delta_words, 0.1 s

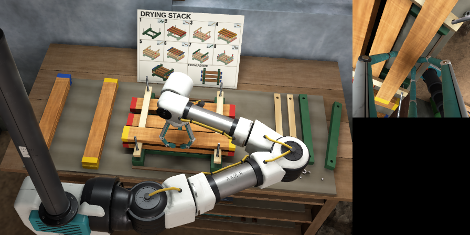R -7 1202 775, 0 100 0, -10 0 -99, 48, tips 0 -49 199, 14 16 197, -14 16 196. Base. Camera 1302, -1 81 59, 100 1 0

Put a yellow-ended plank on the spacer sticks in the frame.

R up 7 open 2t500499500i503500500m497500500
